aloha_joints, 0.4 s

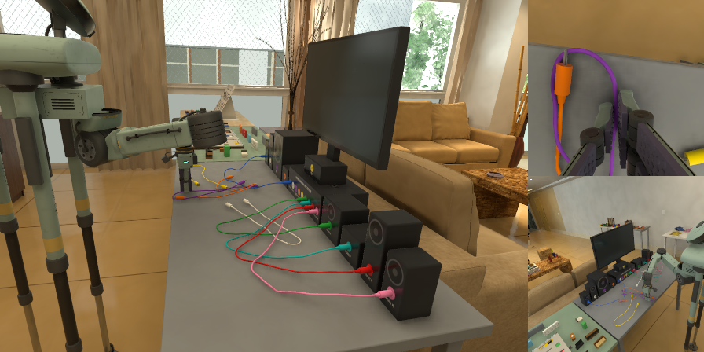R joints 35 103 -89 142 98 -81 99, 471 182 26, 1 0 -100, -13 99 0, 3. Torso joints 587. Base. Camera 481 -1053 487, 23 92 -32, 97 -23 4
[0.602, 1.795, -1.554, 2.474, 1.710, -1.409, 1.736, 0.03, 0.587, 0.000, 0.000, 0.000]

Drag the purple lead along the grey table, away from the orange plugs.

[0.648, 1.888, -1.300, 2.425, 1.858, -1.505, 1.592, 0.00, 0.586, 0.000, 0.000, 0.000]
